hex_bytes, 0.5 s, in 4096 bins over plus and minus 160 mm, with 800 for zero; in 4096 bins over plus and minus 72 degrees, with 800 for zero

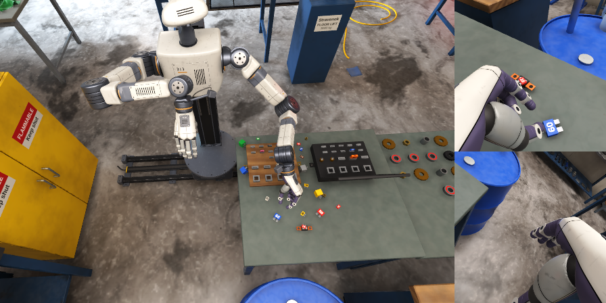R -160 800 508, 0 100 0, 5 0 -100, 96, tips 15 -12 123, 21 106 124, 4 106 125, -13 107 122, -28 104 102. L 208 1054 345, -37 79 -49, -82 -2 58, 10, tips 15 -29 124, 15 -64 126, 7 -44 74, -10 -40 66, -21 -39 59. Base. Camera 2019, -3 86 50, 100 4 0

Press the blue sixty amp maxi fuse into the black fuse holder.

80080080080080080000080080080080080080080080080080080080080080080073D7F7925803823830E56800800800800800800800800800800800800800800800800800800
